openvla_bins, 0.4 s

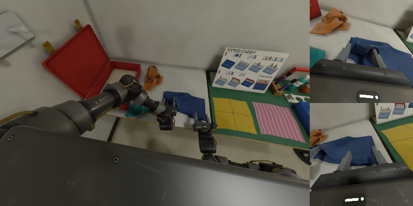R 307 84 696, 17 -67 72, 98 15 -9, 60. L 104 -15 760, 17 -67 72, 98 15 -10, 60. Base. Head 10 58. Camera 1496, 0 -53 -85

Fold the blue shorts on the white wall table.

127 132 116 112 126 129 139 126 132 117 112 126 129 139 128 128 128 128 128
